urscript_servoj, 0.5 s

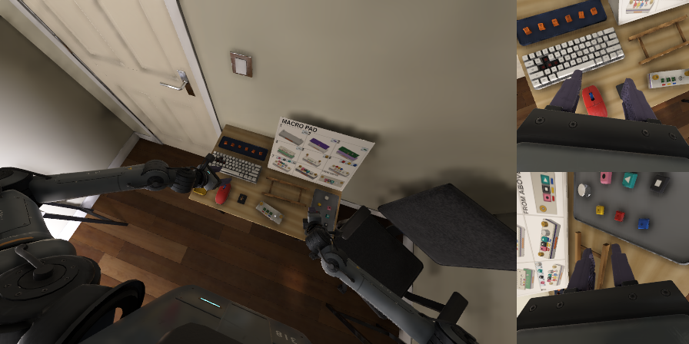R joints 21 47 -81 108 18 -57 -43, 405 -177 82, 61 2 -79, -74 -35 -58, 28. L joints 31 74 -71 125 -21 -32 -104, 405 250 201, 51 -29 -81, -50 -87 0, 60. Torso joints 635. Base. Camera 213 19 903, 34 12 -93, 34 -94 0
servoj([0.3608, 0.8186, -1.4094, 1.8791, 0.3176, -0.9906, -0.7434]) # right
rq_move(180) # right
servoj([0.5444, 1.2968, -1.2477, 2.1797, -0.3592, -0.5564, -1.8081]) # left
rq_move(92) # left
set_torso([0.635])
set_base([0.000, 0.000, 0.0000])

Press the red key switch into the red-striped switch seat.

servoj([0.6323, 0.8672, -1.7010, 1.8139, 0.2329, -0.9547, -1.4531]) # right
